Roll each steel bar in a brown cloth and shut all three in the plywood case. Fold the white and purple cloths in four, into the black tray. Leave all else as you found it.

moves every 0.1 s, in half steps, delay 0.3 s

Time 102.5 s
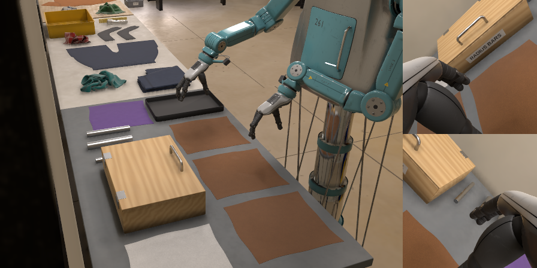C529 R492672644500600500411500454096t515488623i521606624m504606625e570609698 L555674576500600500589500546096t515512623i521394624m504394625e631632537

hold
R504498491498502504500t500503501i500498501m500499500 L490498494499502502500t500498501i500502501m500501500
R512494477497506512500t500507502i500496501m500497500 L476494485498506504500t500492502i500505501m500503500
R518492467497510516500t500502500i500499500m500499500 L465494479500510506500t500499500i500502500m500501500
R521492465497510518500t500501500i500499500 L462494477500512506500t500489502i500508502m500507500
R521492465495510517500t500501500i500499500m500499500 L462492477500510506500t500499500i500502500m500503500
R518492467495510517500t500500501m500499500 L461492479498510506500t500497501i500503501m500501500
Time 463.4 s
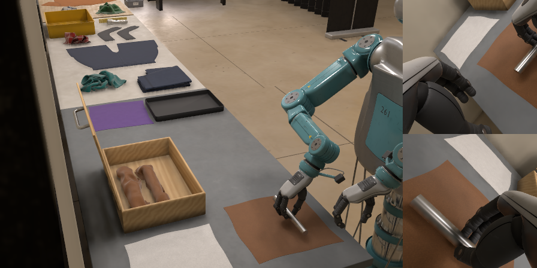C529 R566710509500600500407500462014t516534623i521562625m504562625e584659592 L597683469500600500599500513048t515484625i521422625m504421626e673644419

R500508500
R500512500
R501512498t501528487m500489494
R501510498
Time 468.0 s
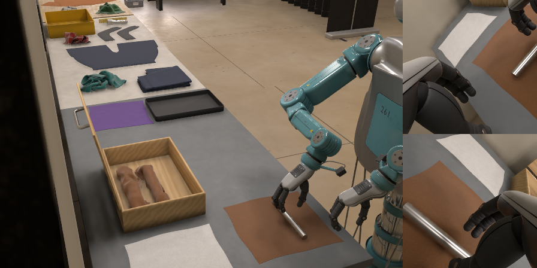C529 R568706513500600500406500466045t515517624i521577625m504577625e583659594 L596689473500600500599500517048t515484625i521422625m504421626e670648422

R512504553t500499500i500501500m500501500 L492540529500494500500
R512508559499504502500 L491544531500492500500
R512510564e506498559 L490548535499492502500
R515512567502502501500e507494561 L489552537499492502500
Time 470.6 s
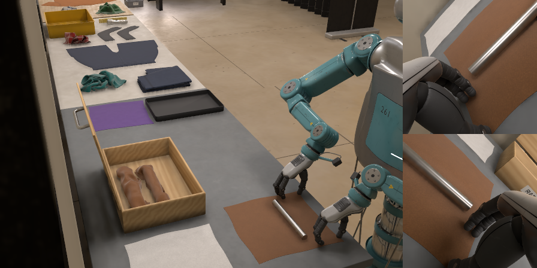C529 R574715540499600499405498469046t515516624i521577625m504578625e588661621 L592715488499600500596501529047t514484624i521422625m504422626e664667439

R498502499t499494501i500503501 Lt501495499e497494497
R496502498t499495501i500502501m500499501 L499504497t501498500i500502500m500503500
Rt500501500i500499500m500500501 L499504497
Rt500506500i500496500m500499500 Lt500502501
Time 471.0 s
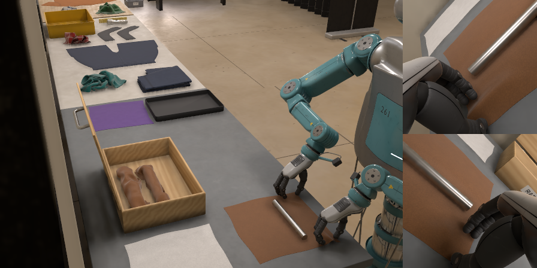C529 R573715540498600499405498469038t515522624i521574625m504575625e588661621 L592715488499600500596502529029t515472623i521430624m504427625e663667439

Rt501509499i500495499m500498499 L501504498500500500500t500502501i500499501
Rt501512498i500492499m500496499 L499504497t500503501
R498502499m500496499 Lt500504501i500499501m500500501
Rt500503500i500497500 Lt500505501i500498500m500499501
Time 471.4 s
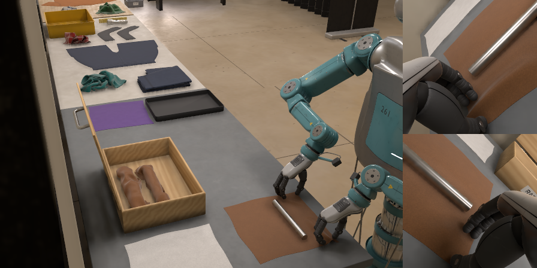C529 R573715540499600499405498469035t515523624i521572625m504574625e588661621 L591715488498600499596502529028t515472623i521431624m504429625e663667438

R498500499m500498500 Lt499505501
Rt499497501i500501501 Li500499500m500501500
Rt499496501i500502501m500500501
Rt499494501m500500501 L500506500t500502500i500502500m500502500
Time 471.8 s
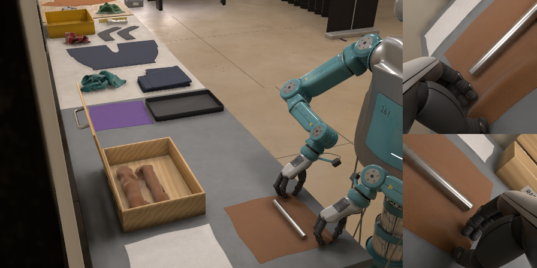C529 R573715540498600499405498469021t516532623i521566624m504570624e588661621 L591715487498600500596502529030t516474624i521429625m504429625e663667438

R498502499t499494501i500502500 Lt500497500
Rt499494501i500502500 L501506498t501493499i500505499m500502499
Rt500495501 Lt501490498i500506499m500503499
Rt500497501 Lt501490498i500506499m500504499
Rt500503500i500498500m500499500 L498504499t500492498i500504499
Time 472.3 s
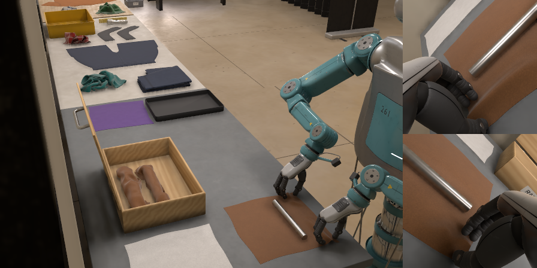C529 R573715540498600499405498469027t515527624i521569625m504570625e588661621 L591715488498600500596502529027t515473624i521431625m504431625e663667438

R500502500t501507499i500495499m500497499 Lt500497500
Rt501510498i500493499m500496499 Lt500501501i500501500
R497502501t501510498i500493499m500496499 Lt499510502i500497501m500499501
R498502499t500508498i500495499m500497499 L501502498i500497502
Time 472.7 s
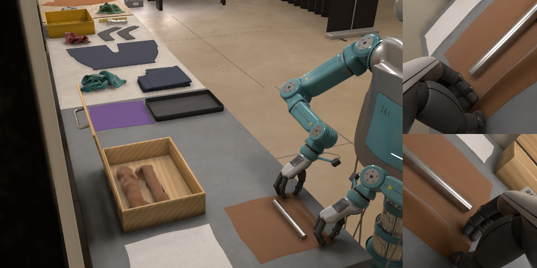C529 R573715540499600499405498469027t515527624i521568625m504569625e588661621 L590715487498600499596502529013t516463622i521436624m504434624e663667438

Rt500503500m500498500 Lt499510502i500496502m500499502
Rt500499500i500500501 Lt500508502
R498500499t500497501i500501501 Lt500502501i500499500m500501500
Rt499496501i500502500 Lt501495499i500504499m500502499
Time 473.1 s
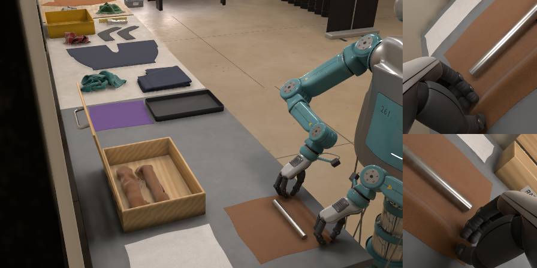C529 R572715540498600499405498469009t516538622i521560624m504565624e588661621 L590715487498600500596502529021t515470623i521435625m504434625e663667438

Rt499493502i500503501m500499501 L498506499t501490498i500507498m500503499
R498500499 Lt502484496i500511497m500505498
Rt499496502i500502501m500501501 Lt502483495i500511497m500505498
R498502499t500503500i500498500m500500499 Lm500504499
Rt500505499i500497499m500499499 Lt500496499i500503499
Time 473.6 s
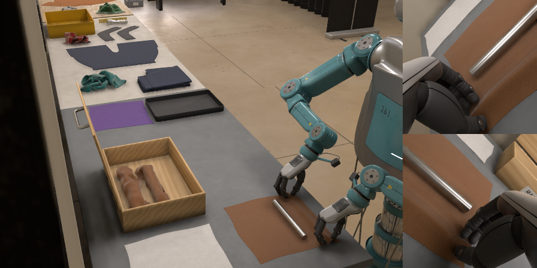C529 R572715540498600499405498469013t516535623i521562624m504564625e588661621 L590715487498600500596502529018t515469623i521437625m504436625e663667438

Rt500498500i501500500m500499500 Lt500499500i499501500m500500501
Rt500497501i500500501m500499501 Lt500501501
Rt500497501i500501501m500501501 Lt500502501i500500501
Rt500503500i499497499m500500499 L498502499t499503501
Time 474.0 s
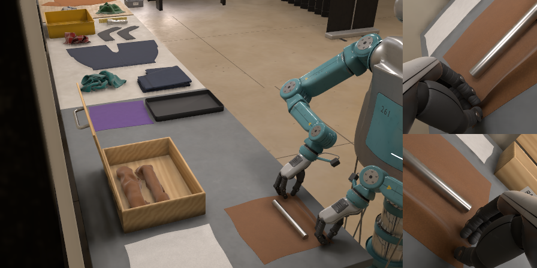C529 R572715540498600499405498469013t515535624i521562625m504563624e588661621 L590715487498600499596502529001t516458621i521444623m504441623e663667438

Rt501507498i500495498m500498499 Lt499503501i500499501m500499501
Rt500505499i500497499 Lt499503501i500498501
R498502499t500503499i500498500 Lt500502501m500500501
Rt500505499i500497499m500498500 Lt500501501i500499501
Rt501506499i500496499
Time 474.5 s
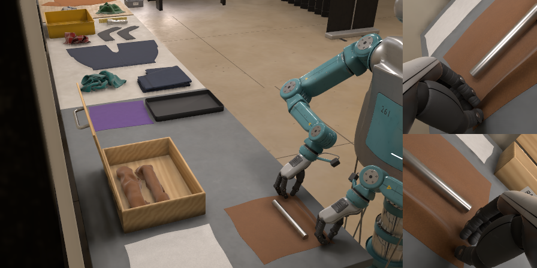C529 R572715540498600499405498469010t515536624i521559625m504563625e588661621 L590715487498600499596502529004t516461622i521444624m504440624e663667438

Rt501504499i500497499 L498504499
Rt500502500i500498500
Rt501500500i500499500 Lt500502500
Rt500499500i500500501
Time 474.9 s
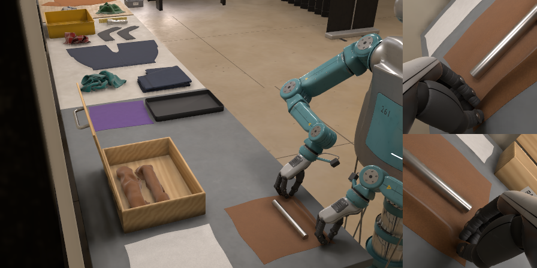C529 R572715539498600499405498469003t515541623i521557624m504560625e588661621 L590715487498600500596502529005t516462623i521444625m504441625e663667438

Rt500498500 Lt500502501
Rt500502499i499498499m500499500 Lt500498500i500501500m500501500
Rt501509497i499494497m500497499 Lt501492498i500504498m500503499
Rt502514495i499491496m500495498 L501504498t501486495i500509497m500505498
Rt502513495 Lt501486495
Li499508497m500503499
Li499509497
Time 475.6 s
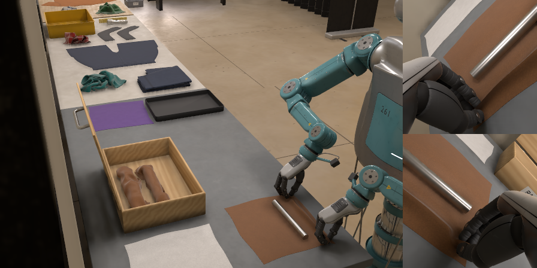C529 R572715539498600499405498469002t515540623i521556624m504559624e588661621 L590715487498600500596502529003t516461623i521445624m504442624e662667438

Lt501487495m500502500
hold
Lm500502499
R497500501 L500502500i499510496m501502499
R496494498 L498496499
R494486498 L496486498
R495480496 L494480498
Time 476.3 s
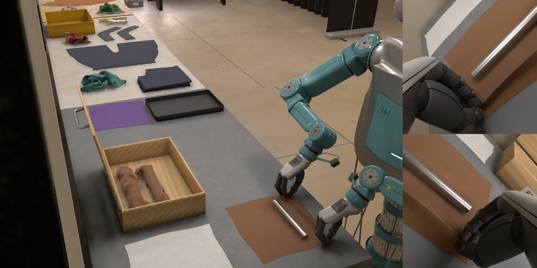C529 R572715539498600499405498469000t515542622i521556624m504557624e588661621 L590715487498600500596502529000t516459623i521446624m504447623e663667438

R494480498 L494480498
R495480496 L494480498
R495480496e489488495 L494480500
hold
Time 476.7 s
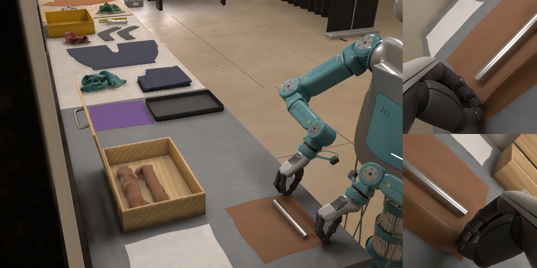C529 R571712539498600499405498469000t515542622i521556624m504558624e587660620 L589712487498600500596502529000t516459623i521446624m505447623e661666438

R500496500 L500496500
L500498500
hold
hold
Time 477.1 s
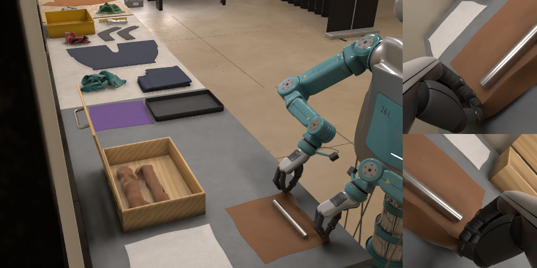C529 R570709538498600499405498469000t515542622i520556624m504558624e585658620 L588709487498600499596502529000t516458623i521445625m505447623e660665438

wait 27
R493494497 L498494499
R484488496 L494488498
R479486493 L491488496
R480488491 L490490498
